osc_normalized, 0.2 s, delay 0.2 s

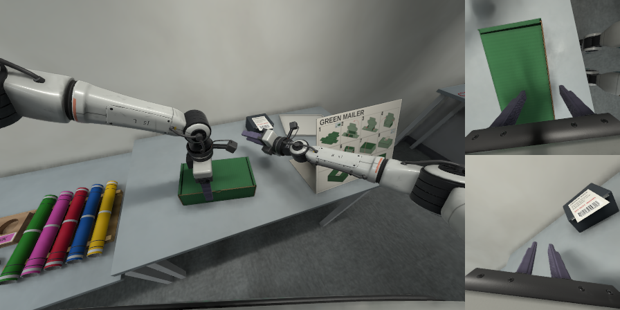R 689 -88 112, 73 60 -34, 12 -59 -80, 30. L 448 72 93, 2 0 -100, -99 -10 -2, 88. Base. Camera 148 -3 572, 68 -2 -74, -3 -100 0

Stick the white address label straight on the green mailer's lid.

[0.094, -0.168, -0.053, 0.244, 0.043, -0.294, 0.53, 0.000, 0.000, 0.000, 0.000, 0.000, 0.000, -0.37, 0.000, 0.000, 0.000]
